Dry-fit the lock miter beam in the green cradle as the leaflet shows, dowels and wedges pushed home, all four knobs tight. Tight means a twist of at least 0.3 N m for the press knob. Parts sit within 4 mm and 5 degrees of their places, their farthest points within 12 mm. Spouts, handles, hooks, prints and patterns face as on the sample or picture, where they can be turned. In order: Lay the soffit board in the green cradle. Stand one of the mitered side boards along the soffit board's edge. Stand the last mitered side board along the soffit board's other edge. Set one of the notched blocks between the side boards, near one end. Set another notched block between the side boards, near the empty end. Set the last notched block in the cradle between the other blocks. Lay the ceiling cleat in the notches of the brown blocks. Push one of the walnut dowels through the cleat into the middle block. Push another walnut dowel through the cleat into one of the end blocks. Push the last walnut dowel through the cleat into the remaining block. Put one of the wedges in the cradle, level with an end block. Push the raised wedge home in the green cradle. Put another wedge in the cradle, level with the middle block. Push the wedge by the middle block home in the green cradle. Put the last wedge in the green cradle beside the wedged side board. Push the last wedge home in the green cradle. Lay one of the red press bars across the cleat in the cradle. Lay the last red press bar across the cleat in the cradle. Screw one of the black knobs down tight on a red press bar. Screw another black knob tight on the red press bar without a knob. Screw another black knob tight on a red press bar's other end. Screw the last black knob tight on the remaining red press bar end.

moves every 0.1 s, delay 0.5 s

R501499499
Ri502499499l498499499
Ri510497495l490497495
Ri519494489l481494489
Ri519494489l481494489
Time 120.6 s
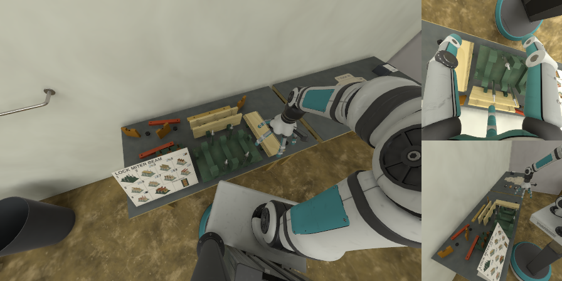C560 R573649338500600500404500529158t500410647i585472647m553573647r447573647l415472647e553529257

Ri516495489l484495489
Ri512496490l488496490
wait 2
R501501500
R503507506500499500500
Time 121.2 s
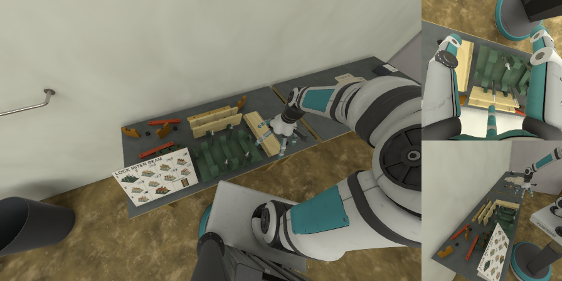C560 R573649338500600500404500529158t500410647i603466637m553573647r447573647l397466637e553529257

R506514514500498500500
R510523525500495500500
R512531533500491500500
R514537538501488500500
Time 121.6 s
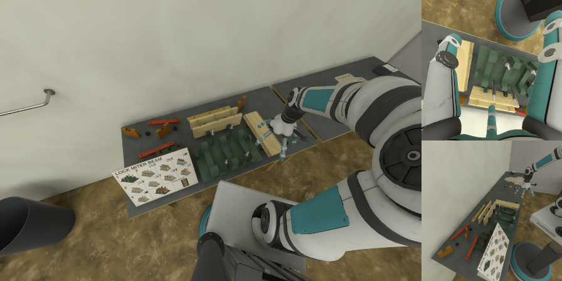C560 R573649338500600500404500529158t500410647i612463629m553573647r447573647l388463629e553529257

R515539540501487500500
R515539541501486500500
R514540541501486500500
R514540540501486500500
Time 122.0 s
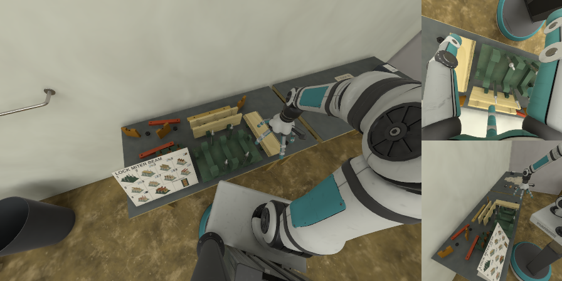C560 R577659348500600499402500521158t500410647i613463629m553573647r447573647l387463629e557532272

R514541540501486500500
R514541539501486500500
R514542538501487500500
R514543537502487500500
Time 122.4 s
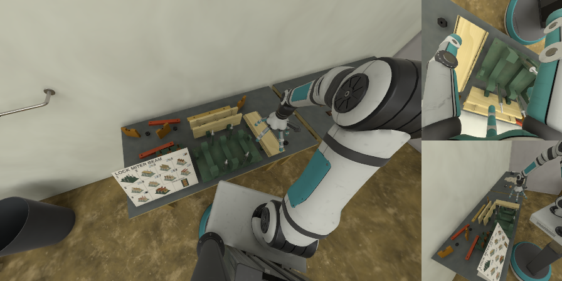C560 R582674364500600499400500504158t500410647i613463629m553573647r447573647l387463629e563544295

R513544536502487500500
R511541530501489499500
R509538523501491499500
R505529513
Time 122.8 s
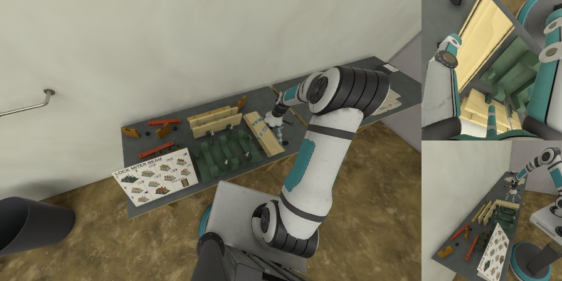C560 R588692381500600499401499483158t500410647i613463629m553573647r447573647l387463629e569561312

R502520504
R501508500501500500500
R501502499
hold
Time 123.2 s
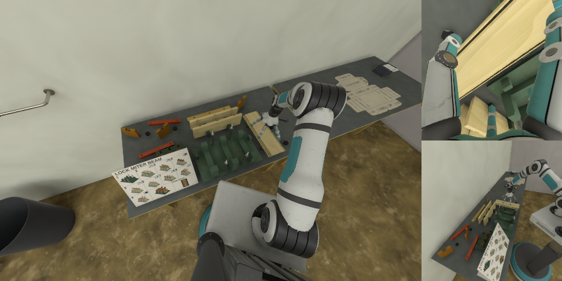C560 R592711395500600499406500466158t500410647i613463629m553573647r447573647l387463629e572581324

hold
hold
hold
R501498498
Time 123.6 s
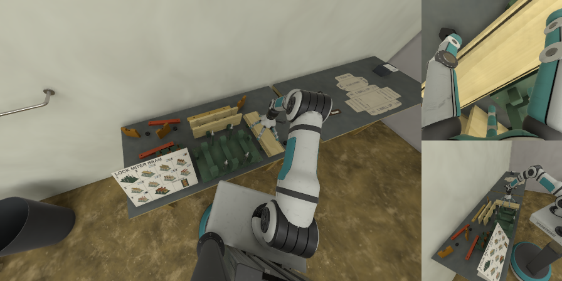C560 R593718397500600500407500464158t500410647i613463629m553573647r447573647l387463629e573586326

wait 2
R500498499
hold
R500500499
R500506499
R501512500
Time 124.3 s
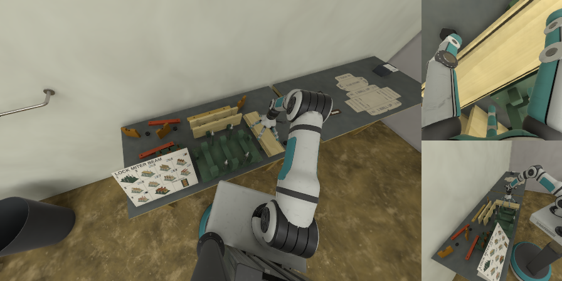C560 R594718397500600500407500464158t500410647i613463629m553573647r447573647l387463629e573585326

R501513500
R501512500
R500509499
R500507499
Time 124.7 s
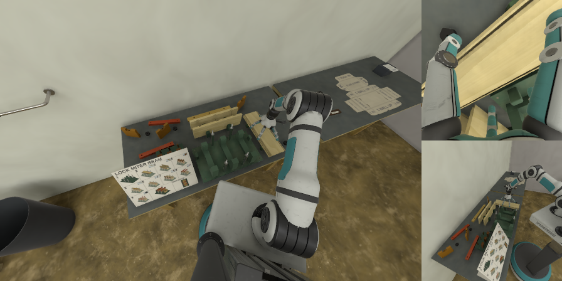C560 R593719398500600500407500464158t500410647i613463629m553573647r447573647l387463629e573586326

R500503499
hold
hold
R501499499
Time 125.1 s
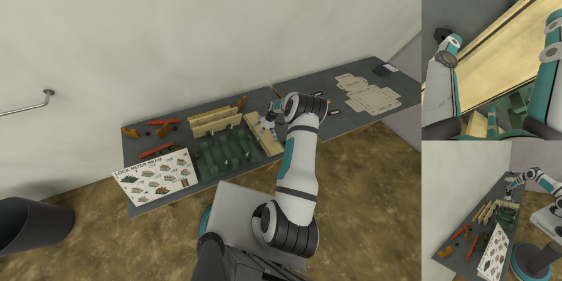C560 R593724398500600500407500464158t500410647i613463629m553573647r447573647l387463629e573591327

Rt500502500m499499500r501499500
Rt500505500m497496500r503496500
Rt500508500m495493500r505493500
Rt500510500m494492500r506492500
Rt500510500m494491500r506491500
Rt500508500m494491500r506491500
Rt500500501m494491499r506491499
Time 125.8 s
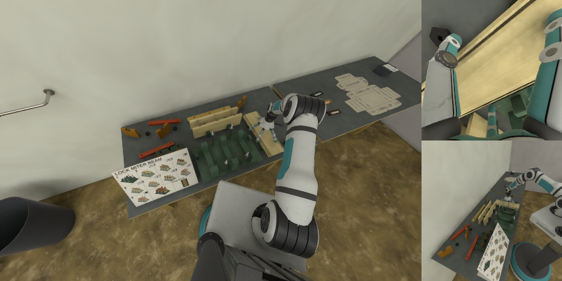C560 R593726398500600500407500464158t500412647i613463629m552571647r448571647l387463629e573591327

Rt500495500m499500500r501500500
Rt500511502i499500501m494492501r506492501l501500501
Rt500529502i497501503m488483502r512483502l503501503
Rt500539499i495502504m480472499r520472499l505502504
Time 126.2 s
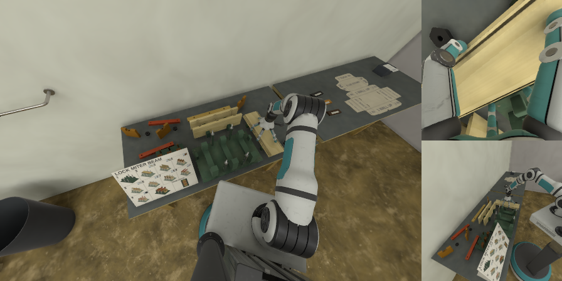C560 R594726398500600500407500464136t500422646i613463629m544560647r456560647l387463629e573591327

Rt500537499i494502505m481472499r519472499l506502505
Rt500540496i494502505m480469496r520469496l506502505
R500499499t500540496i494502505m481469496r519469496l506502505
R500498499i494502505l506502505
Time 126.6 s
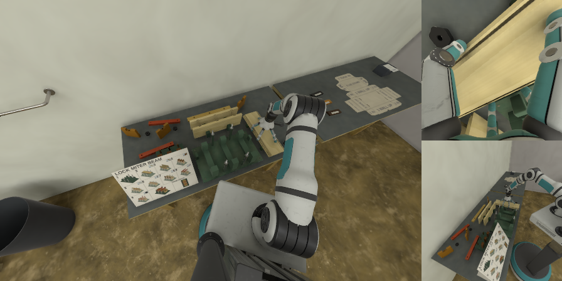C560 R594725398500600500407500464131t500423648i611464630m541559647r459559647l389464630e573591327

Rm482469496r517469496
R501496499
R501488499i494502505m484469496l506502505
R500479499501501500500
R499468498501504500500t500541497m484468496r516468496
R498459497500507500500
R496452496500512500500
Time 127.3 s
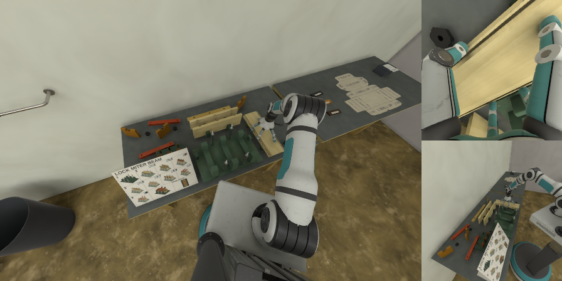C560 R593725398500600500407500464128t500423647i607465634m539558647r461558647l393465633e573591327

R492450494500517500500m485468496r515468496
R488450492499519500500
R484451490499519500500
R478455486500519500500m486468496r514468496
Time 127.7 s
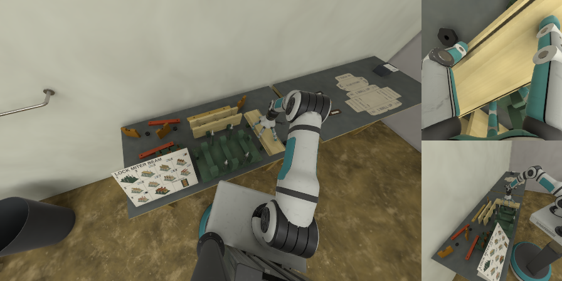C560 R593716397500600501405500468128t500423647i607465634m539558647r461558647l393465634e572582324

R473458483500519500500
R469463480500519501500
R466468479500519501500m487467496r513467496
R463475477499520500500
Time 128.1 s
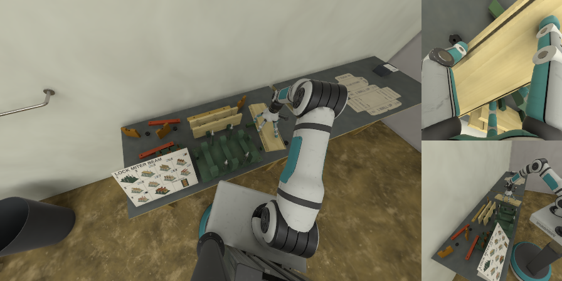C560 R588693395500600500400500495128t500423647i607465634m539558647r461558647l393465634e568567317

R460480475499520500500
R458485474500519501500
R458489473500519501500
R458493473499519500500m488467496r512467496
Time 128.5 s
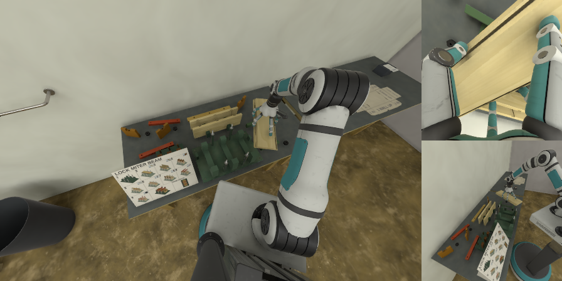C560 R575678387500600501403500524128t500423647i607465634m539557647r461557647l393465634e561553306

R457497473499519500500
R458503474500519501500
R459509475500519501500
R462518476500519501500m489467496r511467496
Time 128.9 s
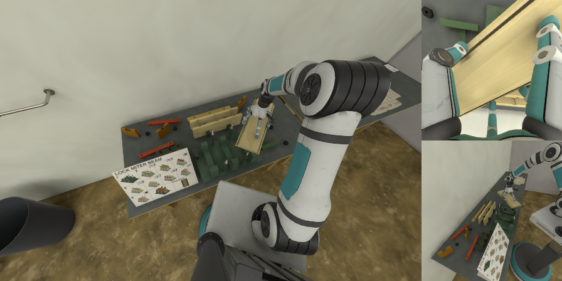C560 R560672378500600501412500548128t500423647i607465634m539557647r461557647l393465634e553544297

R466527478500520500500
R474536482500520500500
R481540487500518501500
R489542491500514501500m490467496r510467496
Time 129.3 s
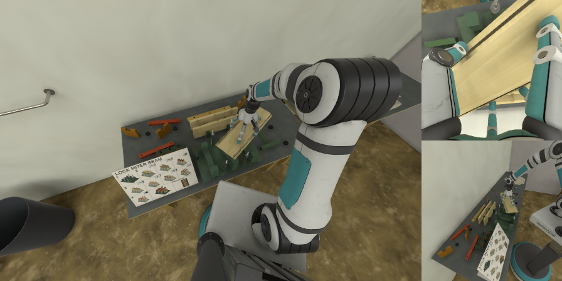C560 R541672367500600500430500571128t500423647i607465634m539557647r461557647l393465634e546541291

R494539495500509501500
R498529497500504500500
R500518498
R501508498
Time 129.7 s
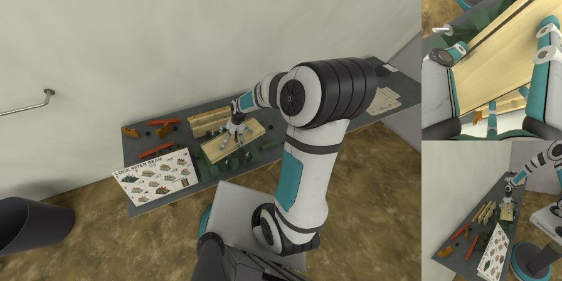C560 R527688359500600501456500590128t500423647i607465634m539557647r461557647l393464634e540545297

Rm491467497r509467497
hold
hold
R500500499
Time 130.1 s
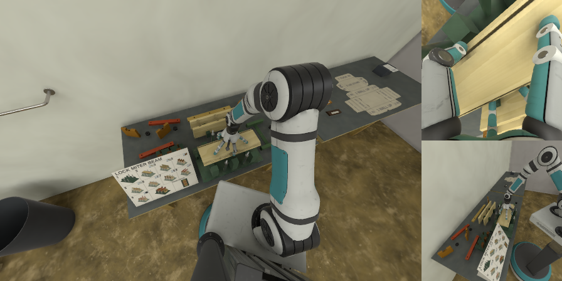C560 R525701357500600500464500593128t500422647i607464634m539557647r461557647l393464634e537552305

R500503499500500501500m492467497r508467497
R500508499
R500512499500500501500
R499516499500500501500
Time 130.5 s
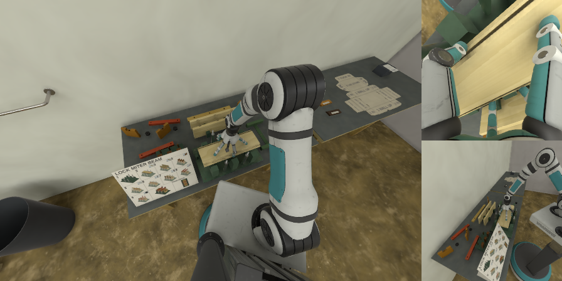C560 R525703357500600500464500593128t500422647i607464634m540557647r461557647l393464634e537552306

R499517499500500501500
R500516499500500501500m493467497r507467497
R500514499500500501500
R500512499
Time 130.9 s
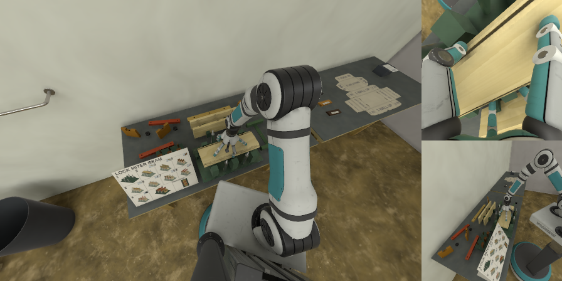C560 R525707358499600500464499593128t500422647i607464634m540557647r460557647l393464634e537555308

R500510499
R501506500
R503503500t500543497m494467497r506467497
R503501500
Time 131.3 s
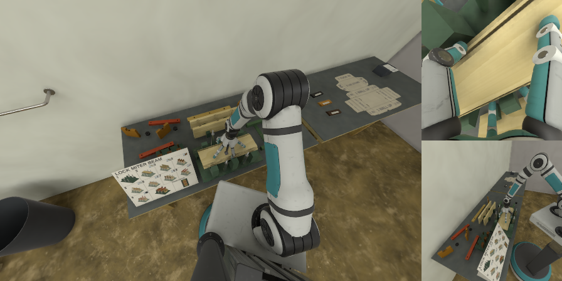C560 R524714358498600500464499593128t500422647i607464634m540557647r460557647l393464634e536560313

R502500499
R501501499
R501502499
R500503499500500499500
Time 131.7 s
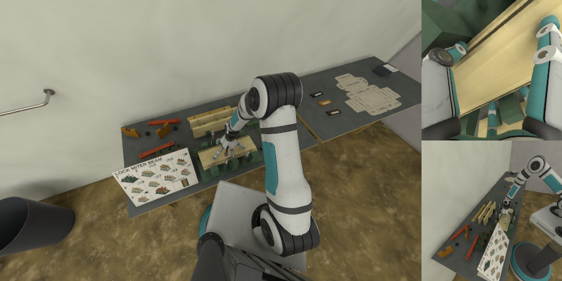C560 R525718358497600500464499593128t500422647i607464634m540557647r460557647l393464634e536563315

R500503499501500499500m495467497r505467497
R500503499501500499500
R500502499
hold
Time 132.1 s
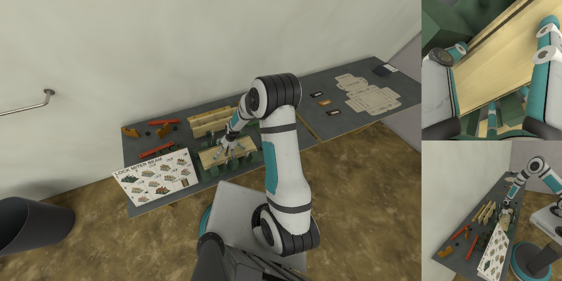C560 R525720358498600500464499593128t500422647i607464634m540557647r460557647l393464634e536564316

hold
hold
R501500499t500522502i497501502m495484500r505484500l503501502
Rt500499500i500500501m500500501r500500501l500500501
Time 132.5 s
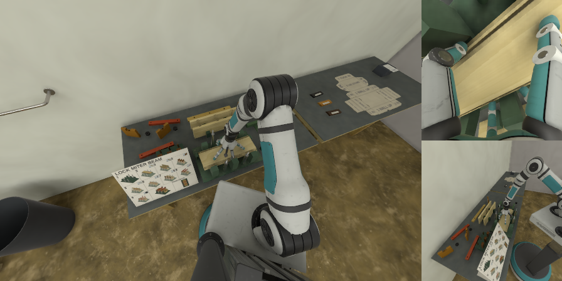C560 R525722358499600501464499593128t500422647i607464634m540557647r460557647l393464634e535566317

Rm501500500r499500500
Rt500499500m501501500r499501500
Rt500499500
Rt500498500m501500500r499500500
Rt500494499i500501501m504504500r496504500l500501501
Ri503500498m506506500r494506500l498500498
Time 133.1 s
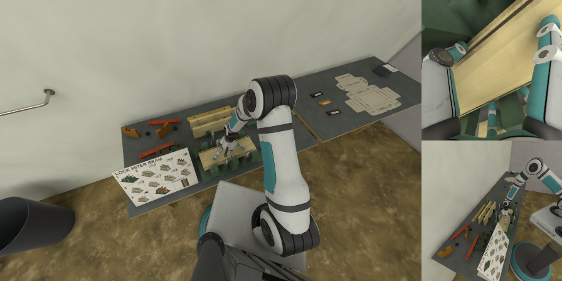C560 R525722359499600500464500593130t500421647i607464634m540558647r460558647l392464633e535566317

Rt500496499i504500497m506505499l496500497
R501500498t500497499m503502499r497502499l496500496
Ri503500497l496500497
R500500499t500498499l499500499
R500499500l498499498
R500498501t500499499i503499497
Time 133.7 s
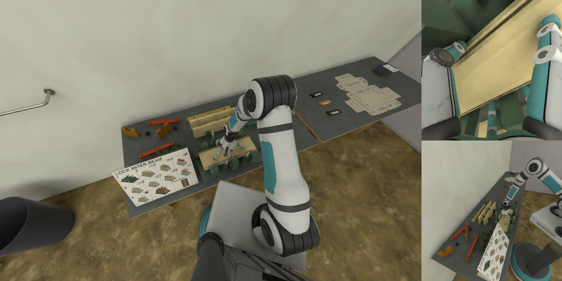C560 R525722359499600501464499593140t500420647i609464632m545563647r455563647l391464632e535566317

R500496501
R500493501t500501500
R500487501
R500479501t500503501
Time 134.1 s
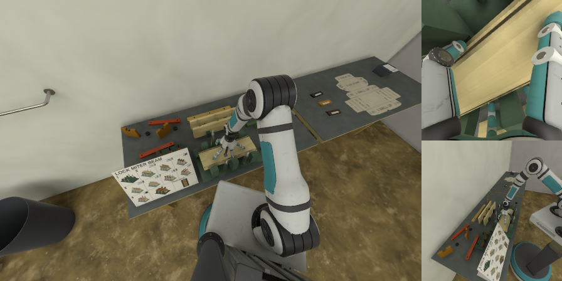C560 R524722359499600500464499593143t500420646i610465632m546564647r454563647l388464630e534566317

R500468500t500505501
R500457499t500502501
R501449498
R501445499
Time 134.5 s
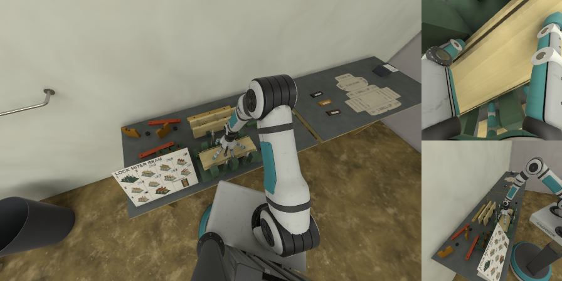C560 R524720359499600501464499593144t500417645i611464631m546564647r454563647l387463629e535564316

R501446499
R500449499
R501458499
R501470499
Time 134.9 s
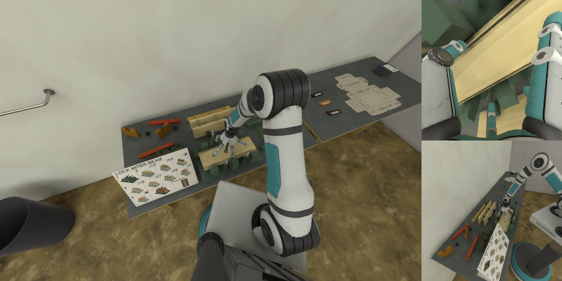C560 R524705360499600501464498593142t500421647i611464631m546564647r454563647l387463629e537553306

R501483499
hold
R500498499
hold
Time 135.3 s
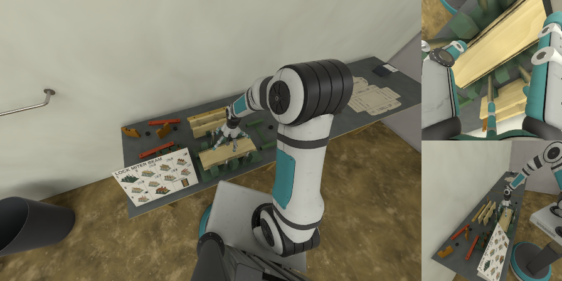C560 R524683360499600501464498593142t500421647i611464631m546564647r454563647l387463629e540542293

hold
B501504500
B503515500
B505531500
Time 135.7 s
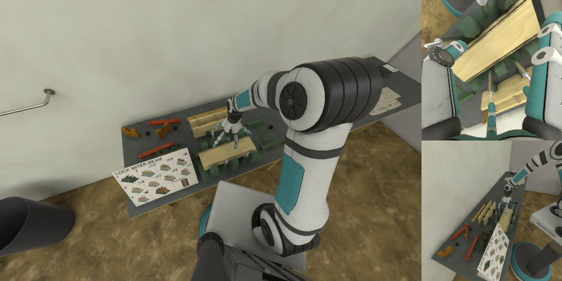C560 R524677360499600501464499593142t500421647i611464631m546564647r454563647l387463629e540541291

B508544500
B509551500
B510552501
B508545501
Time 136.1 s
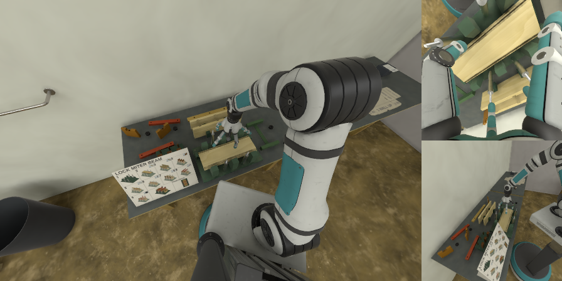C560 R524677360499600501464499593142t500421647i611464631m546564647r454563647l387463629e538541292

B506533500
B503517500
hold
hold
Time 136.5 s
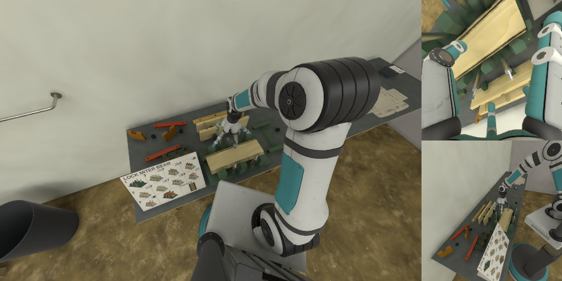C560 R524677360499600501464499593142t500421647i611464631m546564647r454563647l387463629e538541292

hold
R498500500
hold
hold
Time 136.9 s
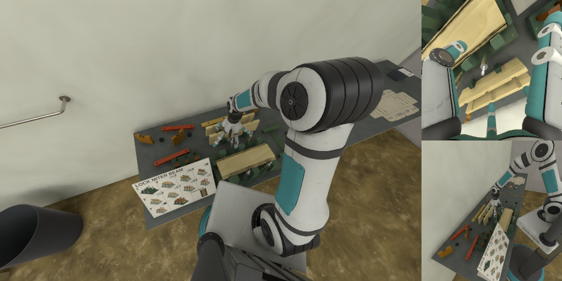C560 R525677359499600501464499593142t500421647i611464631m546564647r454563647l387463629e543540289

hold
hold
R502500508t500501500i502499498m499498500r502498500
R504501518t500505500m496495500r504495500
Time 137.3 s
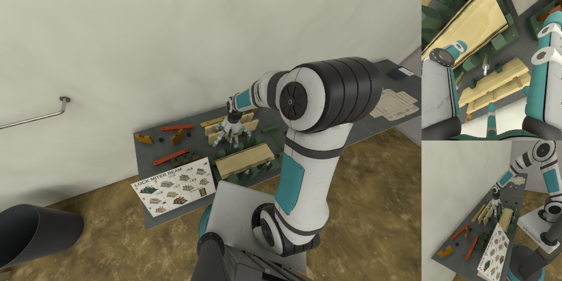C560 R524677360499600501464499593142t500421647i611464631m546564647r454563647l387463629e540541291

R506502527t500508500m495493500r505493500
R506502532t500511500m493491500r506492500
R507503535m493491500r507491500
R507504535t500506500m493491500r507490500
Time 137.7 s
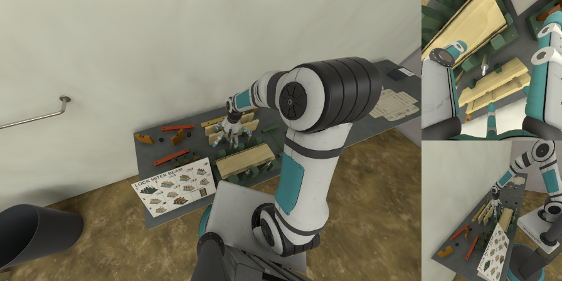C560 R524677361499600501464499593141t500421647i611464631m546563647r454563647l387463629e540541292

R507505534t500505500m493491500r507490500
R506505533t500506500m493490500r507490500
R507506533t500507500m493490500r507490500
R507508533500500499500t500508500m493490500r507490500
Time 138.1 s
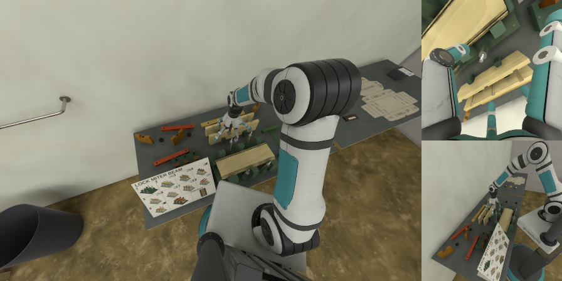C560 R526679373499600500464499593123t500430647i613464629m541556646r459556646l387463629e541547300

R507510533t500508500m493490500r507490500
R506512532t500508500m493490500r507490500
R506515530t500509500m493490500r507490500
R506519528501501500500t500511500m493490500r507490500
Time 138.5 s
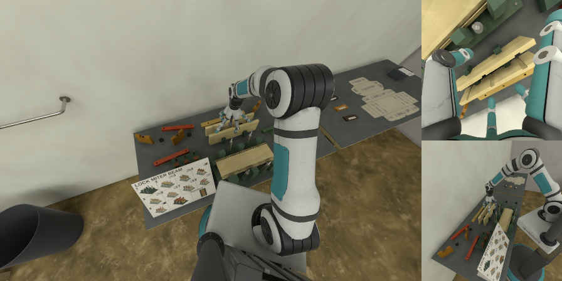C560 R529681388499600500464499593100t500437647i613464629m533545646r467545646l387463629e541556310

R504524522t500512500m497496500r503496500
R503527515t500512500m497496500r503496500
R502523508t500511500r502498500
R502516502t500502500m499499500r501499500
